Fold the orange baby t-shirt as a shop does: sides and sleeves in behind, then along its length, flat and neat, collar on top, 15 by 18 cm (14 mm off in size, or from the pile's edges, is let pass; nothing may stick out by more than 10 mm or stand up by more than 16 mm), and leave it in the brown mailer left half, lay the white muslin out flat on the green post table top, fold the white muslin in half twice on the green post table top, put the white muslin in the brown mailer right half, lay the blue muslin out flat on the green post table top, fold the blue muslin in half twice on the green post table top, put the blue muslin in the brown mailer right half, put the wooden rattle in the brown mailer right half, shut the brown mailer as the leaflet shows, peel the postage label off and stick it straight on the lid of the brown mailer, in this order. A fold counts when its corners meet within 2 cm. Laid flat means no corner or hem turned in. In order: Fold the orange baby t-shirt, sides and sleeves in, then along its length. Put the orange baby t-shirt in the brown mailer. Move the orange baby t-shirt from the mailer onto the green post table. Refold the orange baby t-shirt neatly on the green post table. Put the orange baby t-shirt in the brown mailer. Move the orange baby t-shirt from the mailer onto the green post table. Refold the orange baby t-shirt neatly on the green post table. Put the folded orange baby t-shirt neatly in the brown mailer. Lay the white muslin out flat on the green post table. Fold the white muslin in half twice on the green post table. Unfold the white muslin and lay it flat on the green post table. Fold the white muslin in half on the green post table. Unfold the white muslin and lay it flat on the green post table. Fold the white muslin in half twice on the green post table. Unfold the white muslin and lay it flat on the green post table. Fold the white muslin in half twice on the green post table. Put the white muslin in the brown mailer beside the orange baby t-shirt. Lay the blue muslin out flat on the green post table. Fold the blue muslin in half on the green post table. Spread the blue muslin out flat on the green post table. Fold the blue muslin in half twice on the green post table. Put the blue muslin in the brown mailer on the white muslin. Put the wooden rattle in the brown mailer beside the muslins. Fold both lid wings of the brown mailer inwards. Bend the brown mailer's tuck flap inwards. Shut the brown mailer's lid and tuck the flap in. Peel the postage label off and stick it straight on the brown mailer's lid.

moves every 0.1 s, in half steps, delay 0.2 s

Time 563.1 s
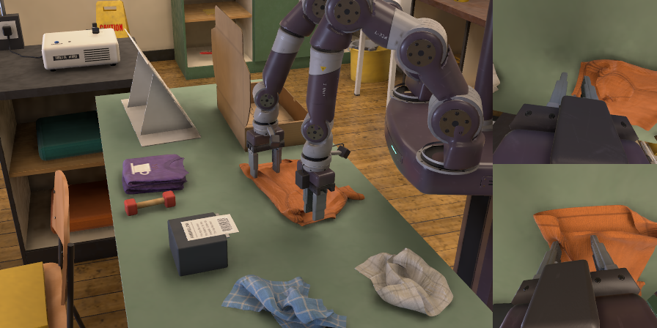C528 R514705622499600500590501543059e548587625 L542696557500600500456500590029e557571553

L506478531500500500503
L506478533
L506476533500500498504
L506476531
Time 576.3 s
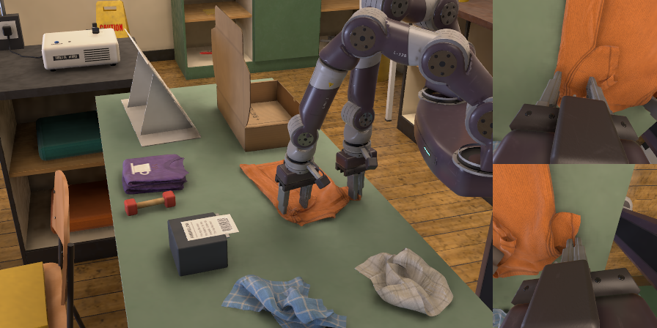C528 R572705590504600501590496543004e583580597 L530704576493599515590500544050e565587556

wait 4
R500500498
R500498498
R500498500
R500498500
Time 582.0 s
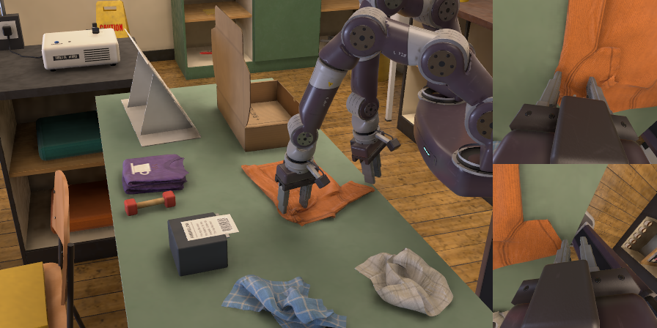C528 R588701608521597510562478575022e583575605 L530704576493599515590500544050e565587556

hold
hold
R489492506500502502503 L502492500
R474484513501504504507 L504482497498500500500
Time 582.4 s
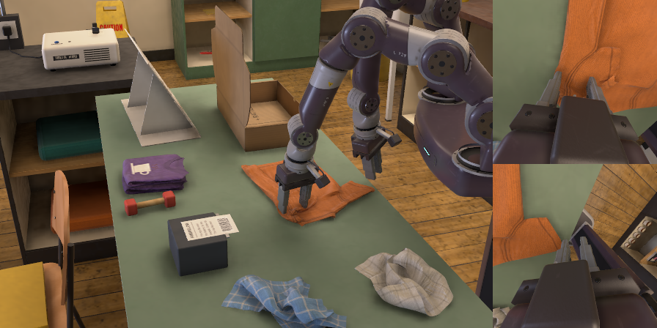C528 R588699608521597510562478575022e584575605 L530704576493599515590500544050e565587556

R461478518499508504500 L506472497
R449472522499510506505 L509466496498500498500
R442468527500510508500 L509460496
R437466530500512510503 L511456496498500498500
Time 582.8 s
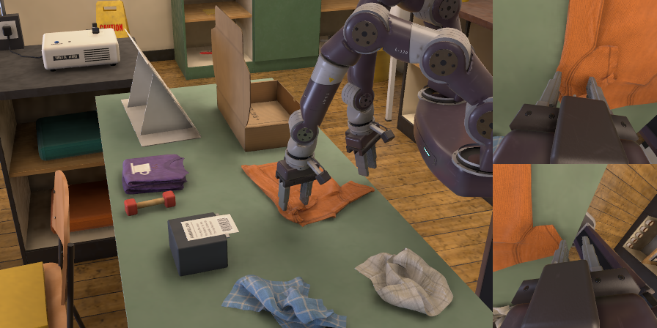C528 R581696611519598509566481573034e584571612 L531700575493599514590500544050e567582556

R435470533500516510500 L518456497495496497500
R434472537500520510500 L528456499493490495497
R431476542500524510500 L545454504493486495500
R431478544500526510500 L561454509493484495500
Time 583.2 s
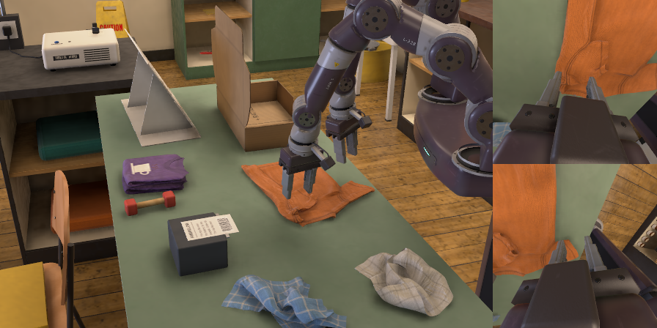C528 R566689618513599506575486565037e584567620 L534691574494599511589500546050e573574555

R437480544500526510500 L573458511495482495500
R445482541500524510503 L580464511495482493500
R455486533498518511500 L578476516493480493500
R466490527498512509500 L573486521493478495497
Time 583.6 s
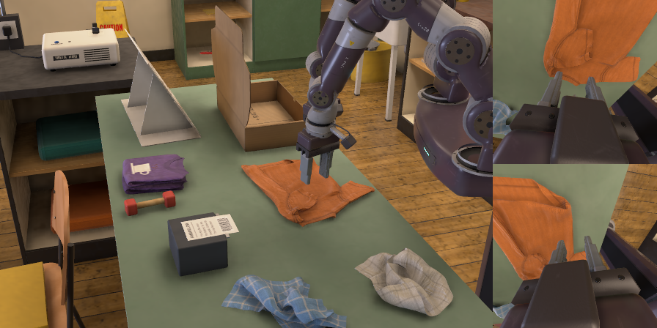C528 R552684628507600503587492549039e583567628 L548681576496600506582500557047e584564557

R475494521499506506500 L566492528495478495500
R483496516499502506500 L559496534495480495500
R488494512 L548496530497482496500
R491494508499500504500 L537496522497486496500
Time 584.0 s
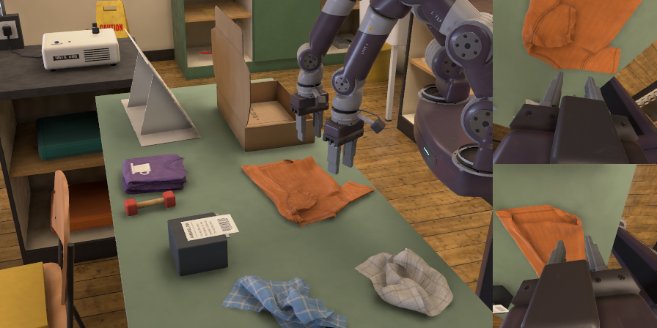C528 R545683634502600501590498543040e582568631 L563678582498600501572501570044e592561562

R496498503 L523498512
hold
hold
hold
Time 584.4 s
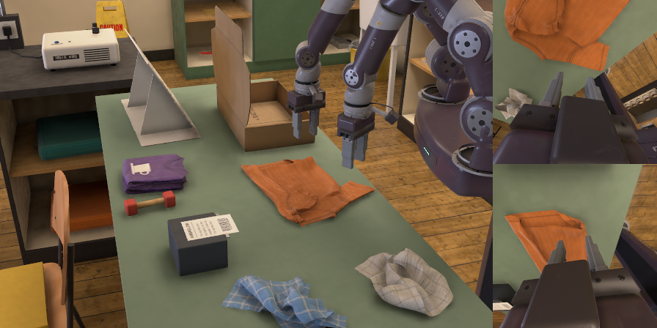C528 R543682636500600500591500542040e582568632 L569678586500600499566501575044e595561564

hold
R506504499 L499510494500500500503
R510510498500500500497 L496522489500502500506
R512518498 L493532483500504500500
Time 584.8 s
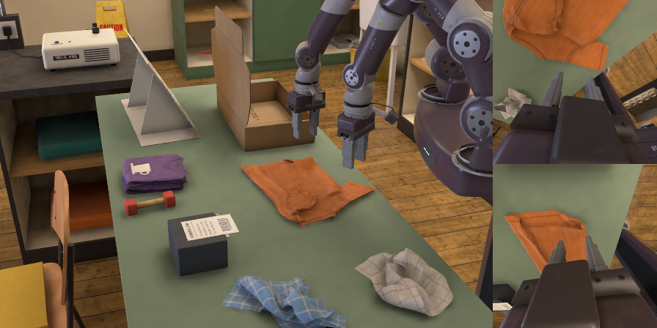C528 R543682635500600500591500542040e582568632 L569678586500600499566500575044e594561564

R514522497500500500497 L490540479500504500506
R515528495 L487548476502506502500
R517532495500500500496 L487550474502506502500
R516536497 L487546476
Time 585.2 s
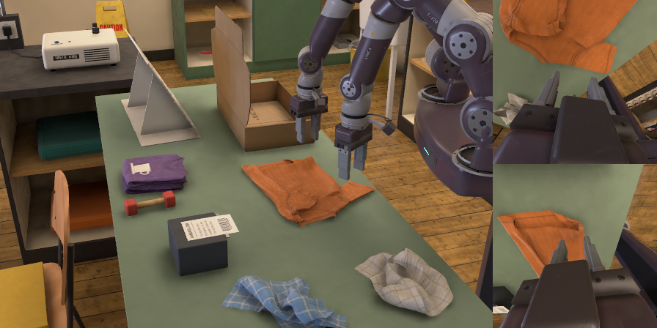C528 R545687635500600500591500542034e580570632 L566687582501600499568500573056e587567565

R512536498 L488542478
R510530498 L488532482
R507522497 L491524485
R506512497
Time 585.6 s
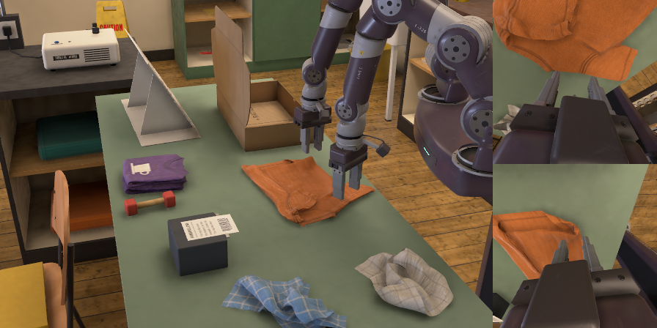C528 R548695635500600500591500542030e577575632 L563697577501600500569500572056e580574566

R502502500500498500497 L500502498
hold
hold
hold
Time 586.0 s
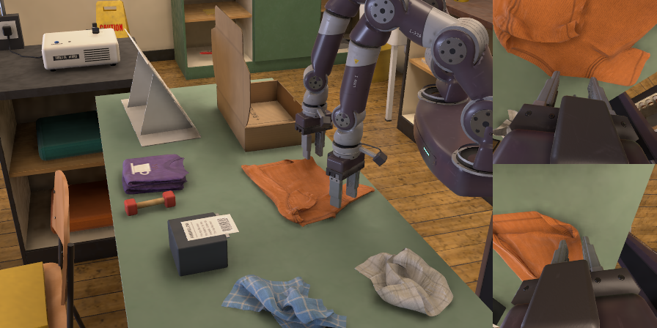C528 R548698634500600500590500543027e576576632 L562700576500600500569500572056e579576566

hold
L502502500
L500508500
L502522500
L502530498
